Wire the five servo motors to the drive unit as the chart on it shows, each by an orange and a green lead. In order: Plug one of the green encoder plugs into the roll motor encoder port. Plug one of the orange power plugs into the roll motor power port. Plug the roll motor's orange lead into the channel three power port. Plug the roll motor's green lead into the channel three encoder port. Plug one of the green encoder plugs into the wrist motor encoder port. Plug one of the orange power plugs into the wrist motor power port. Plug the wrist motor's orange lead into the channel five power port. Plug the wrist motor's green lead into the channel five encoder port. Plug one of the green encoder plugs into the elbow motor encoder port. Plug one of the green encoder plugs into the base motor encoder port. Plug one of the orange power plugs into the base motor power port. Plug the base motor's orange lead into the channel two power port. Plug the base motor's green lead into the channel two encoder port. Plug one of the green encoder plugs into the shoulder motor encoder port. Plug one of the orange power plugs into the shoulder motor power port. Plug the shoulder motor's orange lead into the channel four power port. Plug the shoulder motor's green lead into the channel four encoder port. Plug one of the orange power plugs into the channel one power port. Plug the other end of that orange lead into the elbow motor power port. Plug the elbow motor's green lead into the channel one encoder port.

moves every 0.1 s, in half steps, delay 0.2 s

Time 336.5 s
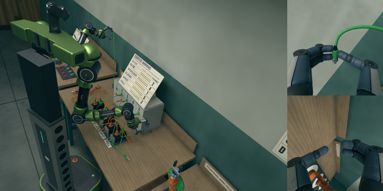C535 R533771534579557524547419536030t500476629i512522630m488523630e415751533 L445682753593489536527586457007t500513628i512488630m488489630e367716668

L509620457473488492500
L505628426469490490500
L499626402469494490500
L495618379471498488500
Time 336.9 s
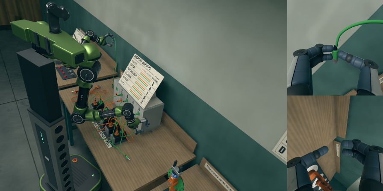C535 R533771534579557524547419536030t500476629i512522630m488523630e415751533 L447700751589492545534578447008t500513628i512488630m488489630e367725660

L492608365473500488500
L488600357473500488500
L487594353473502490500
L485590351475502490500t500487493i500512493
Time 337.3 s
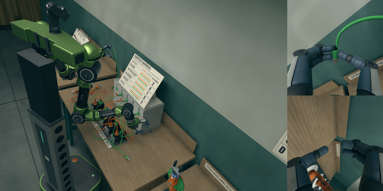C535 R533771534579557524547419536030t500476629i512522630m488523630e415751533 L447722733587494549541565435008t500513628i512488630m488489630e362740640

L485584349475502490500t500485491i500514492m500513492
L485580345477502490500t500486491i500513492
L486574341477502490500t500488493i500511493m500511493
L484568338477502490500
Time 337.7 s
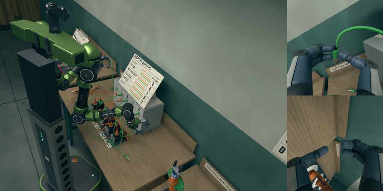C535 R533771534579557524547419536030t500476629i512522630m488523630e415751532 L445738707587497549544551426008t500513628i512488630m488489630e354751616

L484560336477504490500
L484554334477504490500i500512493m500512493
L484548332477504492500
L486542333475506492500
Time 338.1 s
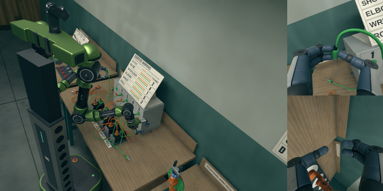C535 R533771534579557524547419536030t500476629i512522630m488523630e415751532 L443750679587499549546537419008t500513628i512488630m488489630e343753592

L486538331474506494500
L488536331474508496500t500485491i500514492m500514492
L488540337476510498500t500484489i500515490m500515490
L488550361478510498500t500483488i500516490m500516490
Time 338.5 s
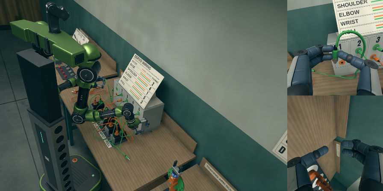C535 R533771534579557524547419536030t500476629i512522630m488523630e415751532 L441758650588503547545523414008t500513628i512488630m488489630e327749574

L490564389482508499500
L495580429488506501500t500485490i500515491m500515491
L499592462t500488494i500512493m500512493
L503600486t500489494m500511493
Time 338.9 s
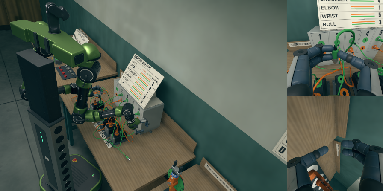C535 R533771534579557524547419536030t500476629i512522630m488523630e415751532 L439767625590508542541510410007t500513627i512488630m488489630e309743574

L506604496498502500500
L514602503i500511493
L523594510
L541574517
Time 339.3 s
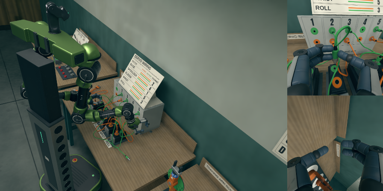C535 R533771534579557524547419536030t500476629i512522630m488523630e415751532 L440783620591509541540508409008t500513628i512489630m488489630e310745578

L551552522
L541528517t500486491i500513492m500513492
Lt500485490i500512493m500512493
Lt500487491i500511494m500511494
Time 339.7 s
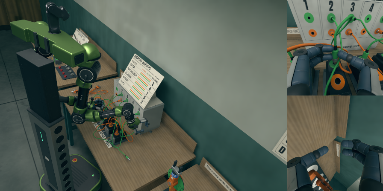C535 R533771534579557524547419536030t500476629i512522630m488523630e415751532 L446797623591509540540507409008t500513628i512488630m488489630e320749583

hold
Lt500487492
hold
hold
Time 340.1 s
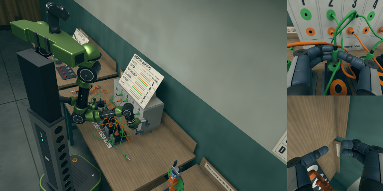C535 R533771534579557524547419536030t500476629i512522630m488523630e415751532 L449799624591509540540507408007t500513627i512488630m488489630e323750585

L496506502500500504500
L494510502499500508500
L494514502
L496514500
